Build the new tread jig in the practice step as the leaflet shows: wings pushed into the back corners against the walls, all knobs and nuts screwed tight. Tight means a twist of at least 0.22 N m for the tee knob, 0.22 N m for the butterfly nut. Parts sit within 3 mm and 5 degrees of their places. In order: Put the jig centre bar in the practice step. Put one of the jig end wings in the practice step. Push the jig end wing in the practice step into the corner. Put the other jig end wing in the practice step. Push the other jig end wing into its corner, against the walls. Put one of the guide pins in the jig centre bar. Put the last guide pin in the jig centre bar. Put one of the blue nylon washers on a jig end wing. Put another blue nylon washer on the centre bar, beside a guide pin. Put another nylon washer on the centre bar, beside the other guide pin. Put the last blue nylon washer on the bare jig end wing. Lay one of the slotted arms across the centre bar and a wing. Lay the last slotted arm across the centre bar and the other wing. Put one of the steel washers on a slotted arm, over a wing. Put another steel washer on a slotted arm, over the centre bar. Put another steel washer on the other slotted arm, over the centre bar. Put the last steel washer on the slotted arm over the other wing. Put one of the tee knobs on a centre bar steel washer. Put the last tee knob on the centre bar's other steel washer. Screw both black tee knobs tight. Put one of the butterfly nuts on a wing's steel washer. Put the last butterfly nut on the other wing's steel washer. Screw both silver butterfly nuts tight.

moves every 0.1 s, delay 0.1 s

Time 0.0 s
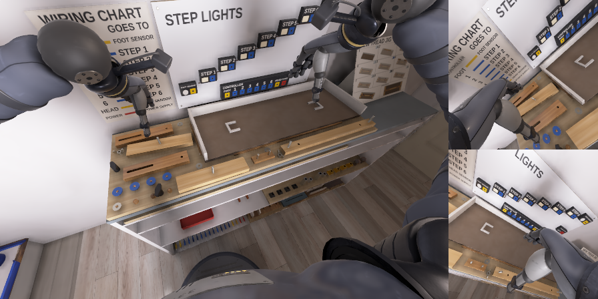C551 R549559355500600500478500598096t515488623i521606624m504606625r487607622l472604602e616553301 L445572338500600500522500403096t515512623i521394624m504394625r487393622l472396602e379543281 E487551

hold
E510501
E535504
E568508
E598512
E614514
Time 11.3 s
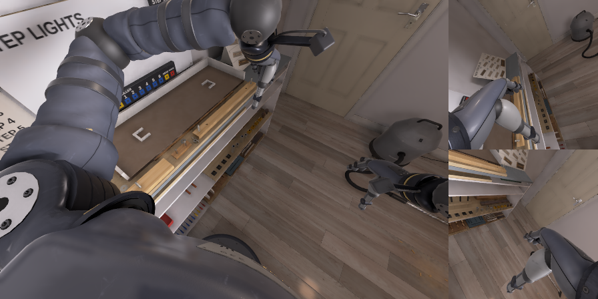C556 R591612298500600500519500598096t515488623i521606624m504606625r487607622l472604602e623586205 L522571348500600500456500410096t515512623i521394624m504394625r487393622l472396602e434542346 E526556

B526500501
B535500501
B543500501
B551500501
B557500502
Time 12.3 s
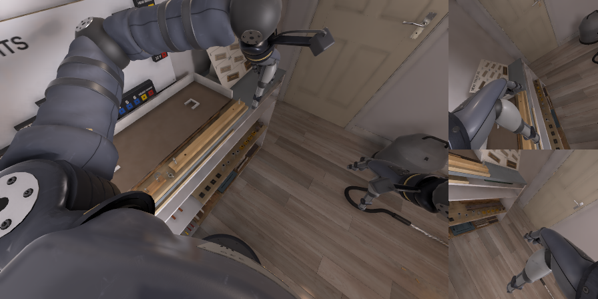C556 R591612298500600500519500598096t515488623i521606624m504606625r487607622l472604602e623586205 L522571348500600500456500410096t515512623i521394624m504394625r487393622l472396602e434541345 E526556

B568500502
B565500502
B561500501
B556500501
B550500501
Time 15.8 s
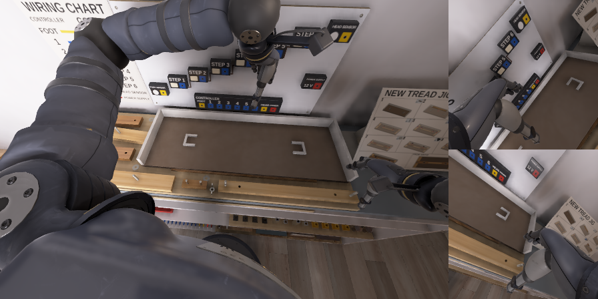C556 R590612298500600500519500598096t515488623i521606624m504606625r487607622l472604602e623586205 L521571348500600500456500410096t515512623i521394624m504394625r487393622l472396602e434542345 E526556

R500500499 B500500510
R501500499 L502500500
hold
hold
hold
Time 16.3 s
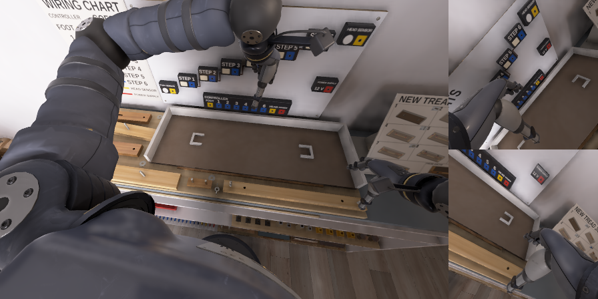C556 R591612298500600500519500598096t515488623i521606624m504606625r487607622l472604602e623586205 L522571348500600500456500410096t515512623i521394624m504394625r487393622l472396602e434542345 E526556

hold
hold
Lr500502500
Li501500500m501500500r500520501l501508504
Li502500500r501552487l503537506
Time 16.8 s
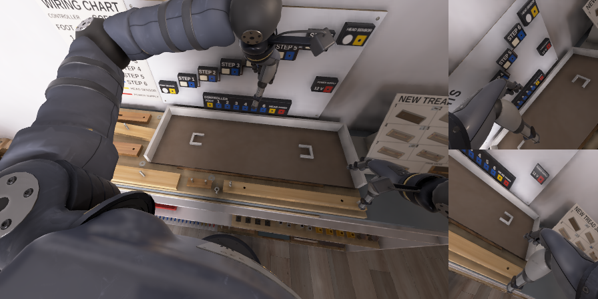C556 R591612298500600500519500598096t515488623i521606624m504606625r487607622l472604602e623586205 L522571348500600500456500410096t515512623i521394624m504394625r487394622l472396602e434542345 E526556

Lm502500500r502563457l507561486
Li502500500r502544447l506556457
Lr502516459l505528452
Lr501502486l501504471
Lr500500498l500499493
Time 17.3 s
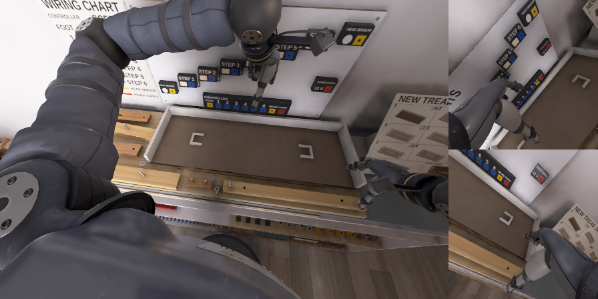C556 R591612298500600500519500598096t515488623i521606624m504606625r487607622l472604602e623586205 L522571348500600500456500410096t515512623i524395624m506394625r490460572l479463570e434542345 E526556

Lr500500498l500500498
Rr500499500 Lr500500498l500500498
Ri501500500m501500500r500480501l501492504 Lr500500498l500500498
Ri502500500r501448487l503463506 Lr500500498
Rm502500500r502437457l507439486
Ri502500500r502456447l507444457 Lr500499499
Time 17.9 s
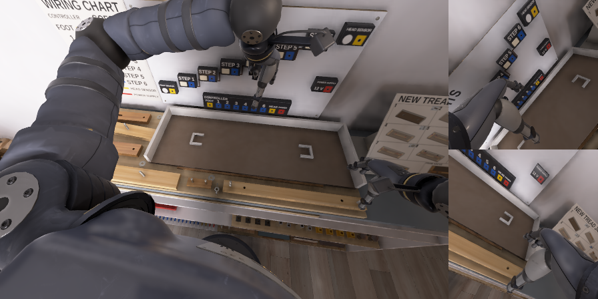C556 R591612298500600500519500598096t515488623i522605624m505606625r488584622l473593607e623586205 L522571348500600500456500410096t515512623i524395624m506394625r490461567l479461560e434542345 E526556

Rr502484459l505472452
Rr501498486l501496471
Rr500500498l500501493
Rt500504501i500493501m500496500r500500497l500500497 L500502500t500496501i500507501m500504500
R498503499500499500500t500512501i500485501m500488500l500500498 L500511500t500488501i500515501m500512500
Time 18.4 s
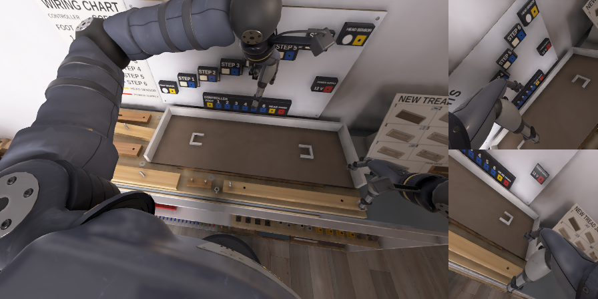C556 R591612298500600500519500598096t515488623i524605624m506606625r490539570l479539562e623586205 L522571348500600500456500410096t515512623i524395624m506394625r490460566l479461560e434542345 E526556

R496506498500498500500t500511501i500486501m500488500 L500522499t500489501i500514501m500512500
R494508498500498500500t500513500i500489500m500488500 L500534498t500487500i500511500m500512500
R494508498500498500500t500512500i500489500m500488500 L500543496500499500500t500488500i500511500m500512500
R495511499500498500500t500513500i500489500m500488500 L499550492500498500500t500487500i500511500m500512500
R497514499t500507500i500496500m500489500 L500552488500497500500t500493500i500504500m500511500e502524500
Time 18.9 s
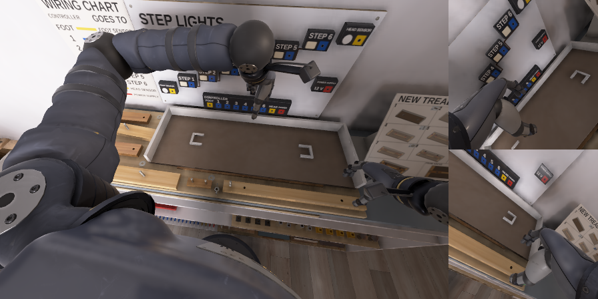C556 R589615297500600500516500599070t515504624i524587626m506590625r490540566l479539560e622587204 L522585347500600500457500410069t515496624i524413626m506410625r490460566l479461560e433549346 E526556

R498516499500499500500t500505500i500497500m500495500 L501551482500496500500t500495500i500503500m500505500e507524500
R498516499t499500500m501500500 L501549476500495500500t499500500m501500500e513527499
R498516499t500510499i499493499m500497499r500501499l500500499 L500544467500494500500t500490499i499507499m500503499r500500499l500499499e518527499
R499515499500499500500t500502500i500499500m500498500r500501500l501500500 L500537461500492500500t500498500i500501500m500501500r500500499l500499500
R499513499t501510499i500495499m500494499r500500499l500500499 L501528454500490500500t501491499i500505499m500506499l500500499
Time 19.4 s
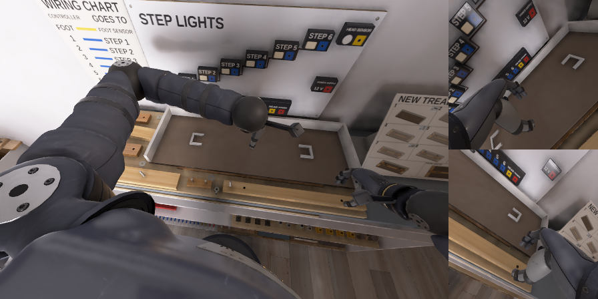C556 R587623297500600500515500599052t515513624i524579625m506581625r490540566l479539560e620589202 L522611336500600500464500407052t515487624i524421625m506419625r490460566l479461560e439563345 E526556

R500512500t500497500i500503500m500500501r500500501l500500501 L502520449500489500500t500503500i500497500m500500501r500500501l501500500e545519496
R500512500i500502500m500501500 L501515448500489500500i500498500m500499500e552504496
R500510500 L501514452500490500500l500500501e554496494
R499509500 L501519467500493501500m500499500e542494494
R500507500 L500525483500496501500e527492496
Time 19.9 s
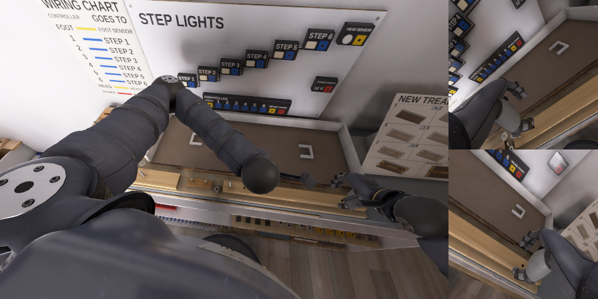C556 R587630297500600500514500599049t515515624i523579625m506579625r490540567l479539560e619591200 L522623310501600500483500402049t515485624i523421625m506421625r490460566l479461559e462570343 E526556

R499506500 L499523494e516490498
R499505500 L499517499e510490499
R499503500 L500509500e505493500
L500503500
hold
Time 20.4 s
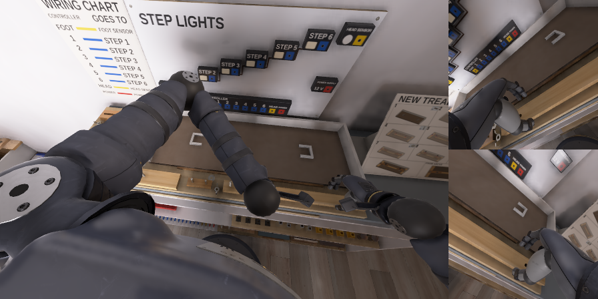C556 R587633297500600500514500599050t515514624i523579625m506579625r490540567l479539560e618592200 L523633305500600500486500401050t515486624i523421625m506421625r490460567l478461560e472566342 E526556

R500500500
R500501500 L500500500
R500505500 L500504500
R500510500 L500509500
R500514500 L500514500
R500515500 L499515500
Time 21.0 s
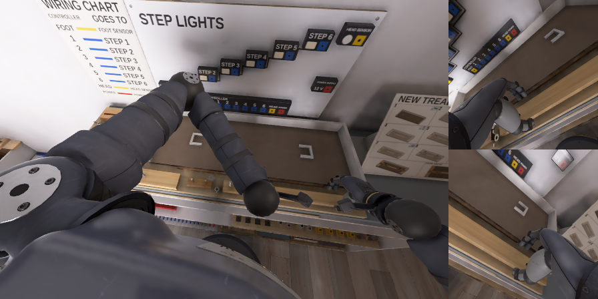C556 R587635297500600500514500599050t515514624i523579625m506579625r490540567l479539560e618593199 L523635306500600500486500401050t515486624i523421625m506421625r490460567l478461560e471567341 E526556

R500511500 L499511500
R500507500t500505500i500496500m500496500 L500507500t500495500i500504500m500504500
R500503500i500495500m500495500 L500504500i500505500m500505500
R500502500t500505500 L500502500t500495500m500505500
Rt500504500i500495500m500495500 Lt500496500i500505500m500505500
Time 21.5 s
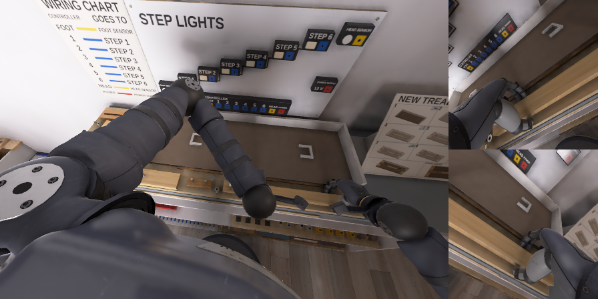C556 R587640297500600500514500599044t515517624i523576625m506576625r490540567l479539560e616595198 L522640306500600500486500401044t515483624i523424625m506424625r490460567l478461560e471571341 E526556

Rt500503500i500495500m500496500 Lt500497500i500505500m500505500
Rt500503500i500495500m500495500 Lt500497500i500505500m500505500
Rt500498500i501500500m500495500 Lt500501500i500501500m500501500
Rt500506499i500498499m500498499r500500499l500500499 Lt500493499i500502499m500503499r500500498l501500499
Rt501515497i499494498m500495498r500500497l501500497 Lt501484497i499506499m500506498r500500497l501500497
R499498500t502522495i499491498m500493497 L500498500t502479495i499509498m500508497
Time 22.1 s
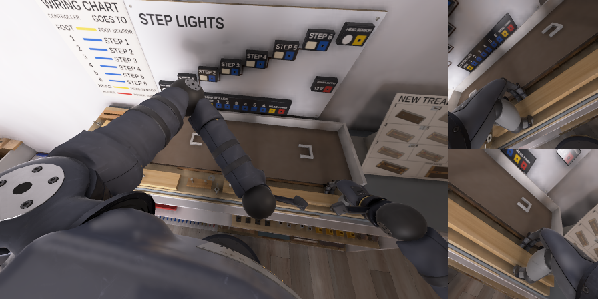C556 R587641297500600500514500599037t515519624i524571625m506570625r490540567l478539560e616595198 L522640306500600500486500401037t515481624i524429625m506429626r490460566l479461560e471571341 E526556

R499489501t502519496r500500497 L499490501m500509497r500500497l501500497
R497479504t502519496i499490498m500491497r500500497l501500497 L497480504t502480496i499511498m499511497r500500497l501500497e496485505
R491473514499500500500r500500497 L492473514499500500500r500500497e483476510
R484472525498500501500r500500497 L485471525498500500500r500500497l500500498e466471513
R478476537497500501500r500500497l500500498 L478477537497500500500t502480495r500500497l500500498e448472513
